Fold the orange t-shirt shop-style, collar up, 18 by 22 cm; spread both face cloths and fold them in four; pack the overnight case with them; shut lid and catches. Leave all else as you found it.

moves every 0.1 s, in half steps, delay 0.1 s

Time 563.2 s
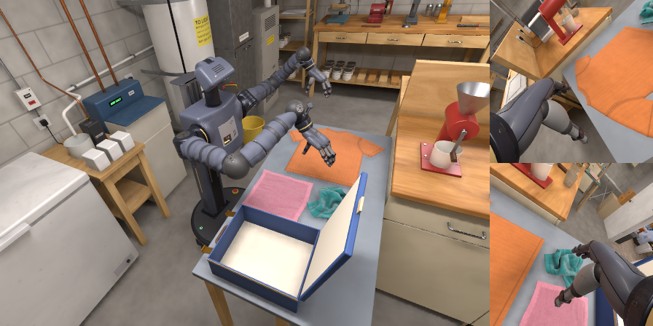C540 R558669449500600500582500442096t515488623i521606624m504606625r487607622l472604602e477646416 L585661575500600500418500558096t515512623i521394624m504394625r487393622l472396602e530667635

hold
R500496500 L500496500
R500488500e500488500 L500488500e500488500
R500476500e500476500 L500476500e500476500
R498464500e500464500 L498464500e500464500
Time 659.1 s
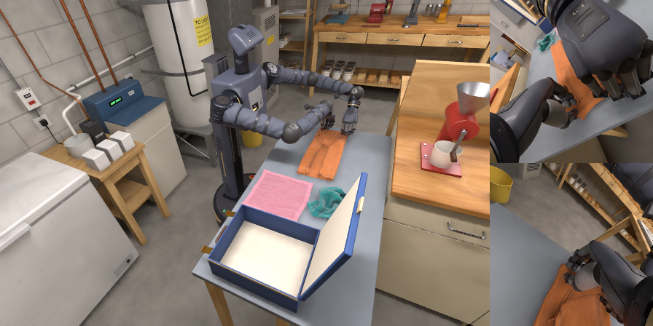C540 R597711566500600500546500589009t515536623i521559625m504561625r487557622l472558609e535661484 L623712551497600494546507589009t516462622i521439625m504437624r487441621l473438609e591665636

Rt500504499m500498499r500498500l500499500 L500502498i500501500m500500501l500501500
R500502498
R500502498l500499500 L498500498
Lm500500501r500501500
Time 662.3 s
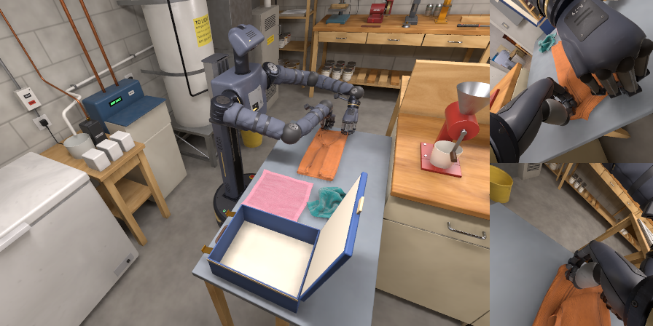C540 R596711565500600500546500589000t515541623i521556625m504555625r487552621l472554609e535661483 L623711551497600493546507589000t515452619i521444624m504443623r487444621l472441609e591665636

R500492502t500491502i500506501m500506501r500508500l500506500 Lt501510503i500498500m500495501r500495500l500495500
R500494502t500491502i500507501m500506501r500508500l500507500 L500496502t500518504i501493501m500493502r500492500l500492500
Rm500504500l500507500 L500498502i500494502m500495502r500494500l500495500
R500498502t500495500i500505500m500505500r500505500l500507500 L500498502t499514502i500492501m500494501r500493500l500494500
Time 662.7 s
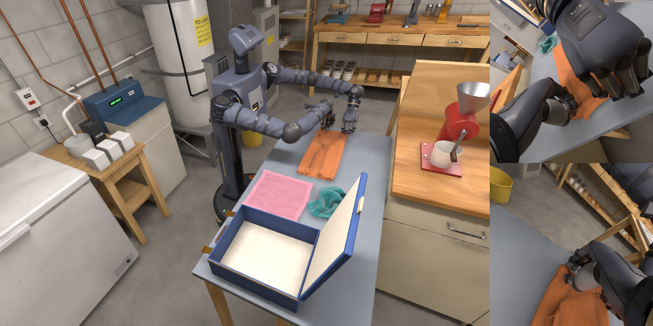C540 R596710565500600500546500589017t515531625i521563626m504563625r487563621l472564609e535660483 L623710551496600493546508589009t515463623i521439625m504438625r487438621l472435609e591665637

Rt500498500i500502500m500502500r500502500l500503500 L502498502t500506501i500496500m500497500r500497500l500497500
R500498502t500496499i500504499m500504500r500504500l500504500 L502498502t500506501i500495500m500495500r500495500l500495500
R500498502i500503500 L500498502t500504500l500496500
Rt500497500
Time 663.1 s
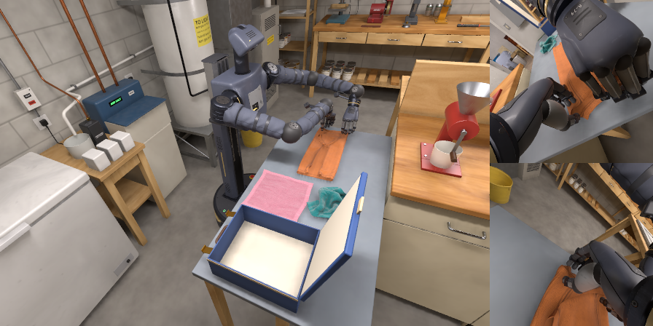C540 R596709565500600500546500589024t515528625i521566625m504566625r487567621l472569609e535660483 L623709552496600493546508589024t515472624i521434625m504434625r487433621l472431609e591664637

R500500500
L500500500
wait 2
R500504500e502494500 L500504500
R500508500 L500508500
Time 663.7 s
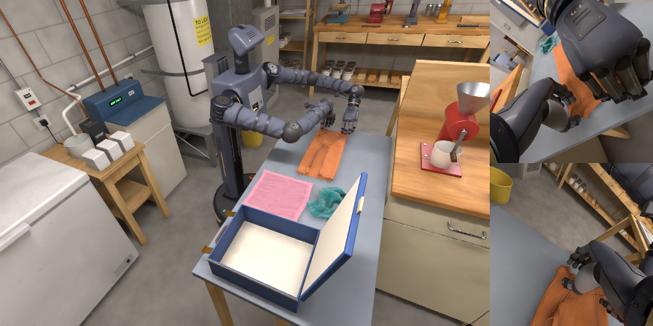C540 R597709565500600500546500589029t515525625i521569626m504569625r487569621l472571609e535660483 L623709552496600493546508589029t515475624i521432626m504432625r487431621l472428609e591664637

R500510500 L500510500
R500510500 L500510500
R500508500 L498508500
hold
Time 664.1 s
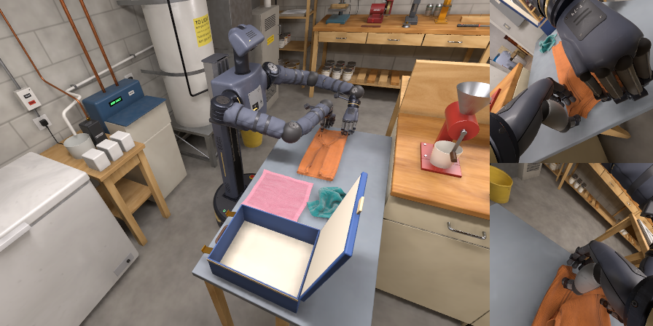C540 R597711566500600501546500589029t515525625i521569626m504569625r487569621l472571609e535660483 L623711552496600492546508589029t515475624i521432626m504432625r487431621l472428609e591665637

R500506498 L500504500
R500508498t500501500i500499500m500499500 L500504500500500502500t500499500r500501500l500501500
L500504498m499500500
Rt500502500m500501500r500497500l500497500 L500504498498500502500i500502499r500503500l500503500
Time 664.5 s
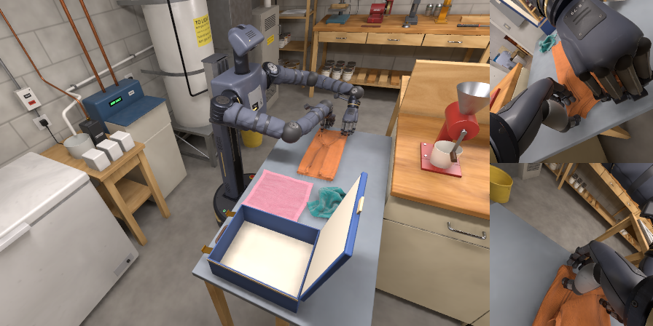C540 R597711566500600500546500589029t515525624i521569626m504568625r487569621l472571609e535660484 L623712552496600492545509589029t515475624i521432626m504432625r487431621l472429609e591665637

R500506498t501506499i500497499m500499500r500494500l500494500 Lt501495499i500504499m500501500r500506500l500507500
R500506496t501510498i500495499 L500506498496500502500t501491498i500505499m500502499
hold
R498506498502500498500m500498499 Lr500502500
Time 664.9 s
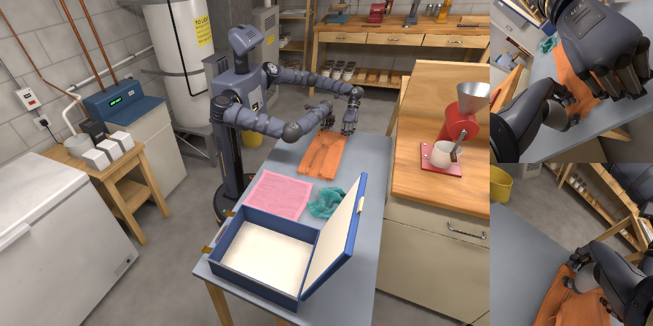C540 R596711565500600500546500589022t515530624i521565625m504568625r487564621l472566609e535660483 L623712551495599490545511588021t515470623i521436625m504434624r487437621l472435609e591666637

R498506498t500505499i500498500r500499500l500499500 L500502500498500500500t500497500i500502500
Rm500498500r500498500l500498500 L500502500496500502500m500501501
L500502500t500498500i500502500r500501500l501501500
R500506498t500503499m500498500 L500502498498500500500t500498500i500503500m500502501r500502500l501502500e500496502
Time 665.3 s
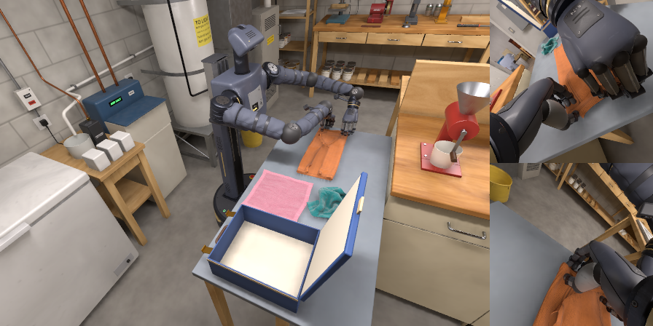C540 R596712565501600501546499589016t515534623i521563625m504566625r487562621l472564609e535661482 L623712551494599489545513588015t516466623i521437625m504435624r487438621l472436609e591666637

Rt500504500i500498500r500499500l500499500 L500504498498500500500t500497500m500502500r500503500l500503500e500496502
R498506498502500500500 L500504498496500502500i500503500m500502500
R500504498m500498500r500499500 Lt500497499i500503499r500502500l500502500
R500506498t501504499i500497499r500498500l501498500 L500504500498500502500t500497499i500503499m500502500r500502500l500502500
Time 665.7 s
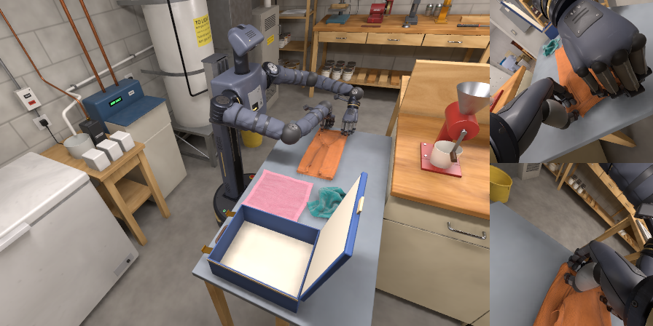C540 R596712564501600501546498589013t515535623i521562625m504565625r487561621l472563609e534661482 L622712551493599486545515588011t516465623i521440625m504437625r487441621l472439609e591666637

R500506496t501504499m500497500r500498500 L500504498498500502500
Ri500497499r500498500l500498500 L500504498498500500500
R500506498502500500500 L500504498498500500500
R500506498 L500504500496500502500i500501500m500501500
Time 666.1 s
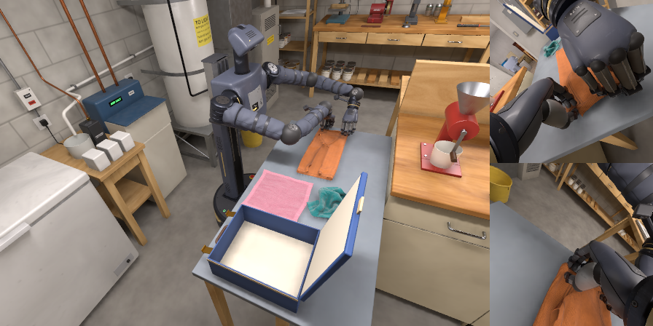C540 R596712564501600502546498589010t515537623i521560624m504562625r487559621l472561609e534661481 L622712550492599485545517588007t516462622i521442624m504439624r487443621l472441609e590666637

R498506496l500499500 Lt499499500r500501500l500501500
L500504498498500502500
Rt500502500r500499500 Li500501500
R500506496m500499500 L500504498498500500500t500499500m500501500
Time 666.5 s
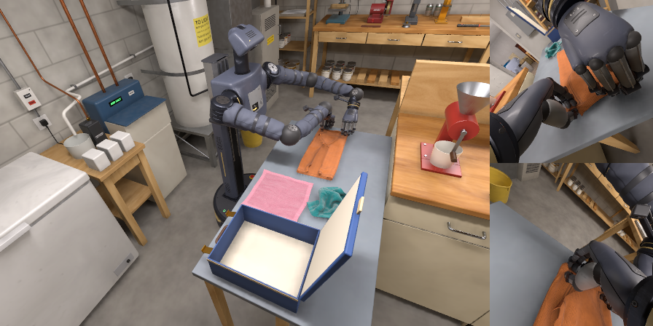C540 R596712564501600502546497589008t515538622i521560624m504562625r487558621l472560609e534662480 L622712550491598483545519587005t516462622i521443624m504439624r487443621l472441609e590667637

R498506496i500498500 L500504498496500500500
Rt500502500i500497500m500498500 Li500501500r500501500
R500506496502500500500r500499500l500499500 L500504498498500502500t500499500l500501500
R500506496t501502499 L500504498498500502500
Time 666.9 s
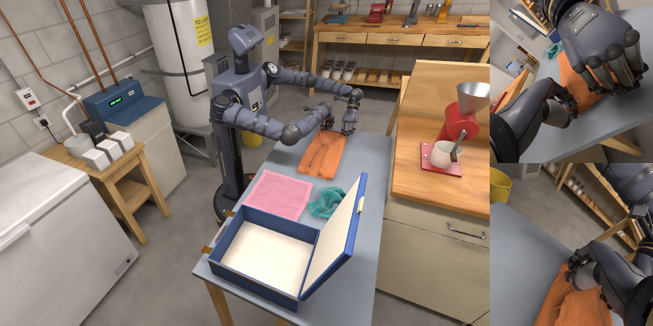C540 R595712564502600503546497589007t515539623i521560625m504562625r487557621l472560609e534662480 L622712550491598481545521587004t516461622i521443624m504440624r487444621l472442609e590667638

Rt501503499i500497499m500498499r500498500l500498500 Lm500501500
Lt499498500i500501500
hold
Lr500501500
Li500502499m500501500l500501500
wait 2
Li500502500
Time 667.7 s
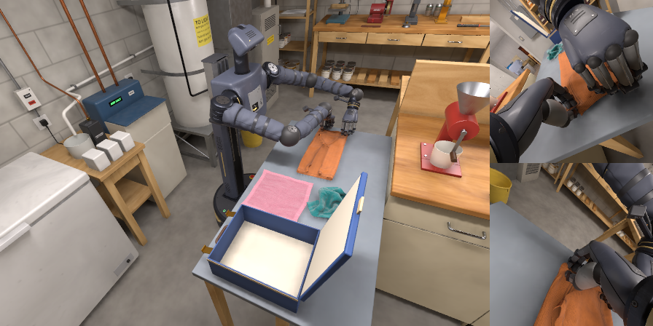C540 R595712563502600504546496589004t515540622i521559625m504560624r487556621l472558609e533662480 L622712550490597480545522587003t516461623i521444625m504441624r487445621l472443609e590668638

hold
hold
Lt500497499m500502500r500501500l501501500
hold
hold
hold
Li500502499
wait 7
R500504498
R500502498 L500502500
R500500498 L500500500
L502498500
R500498498 L502496500
R500496498 L500496498
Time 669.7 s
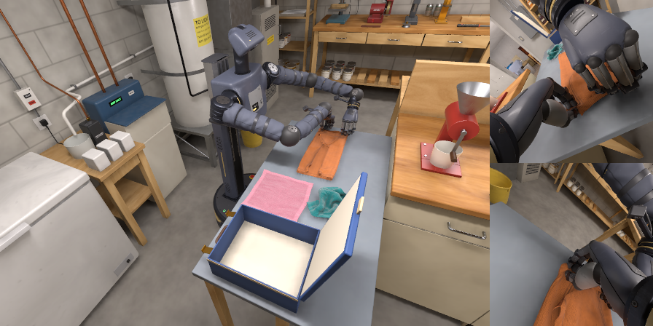C540 R595711563502600503546496589003t515541622i521558624m504560624r487556621l472558609e533662479 L622712550490598480545522587003t516460622i521444624m504442625r487446621l473444609e590667638

R500494498 L500494498
R500494498 L500492498
R500494498 L500492498
R498492498 L498492498
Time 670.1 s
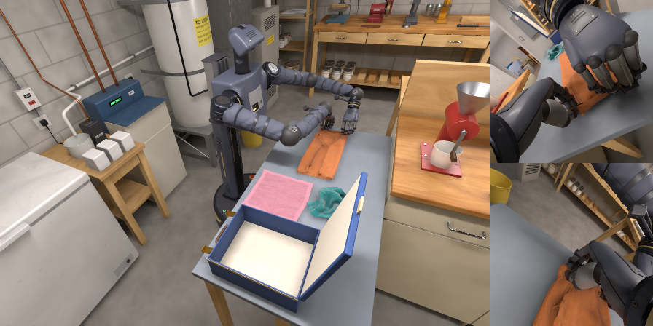C540 R595710563502600503546496589002t516541622i521557624m504560624r487555621l472558609e533661479 L622710549490598480545522587002t516460622i521444624m504442625r487446621l473444609e590667638

R498486498 L498488496504500498500
R498482496 L497480494507500495500
R498478496 L497478494511500495500
R497478494 L495478494511500495500
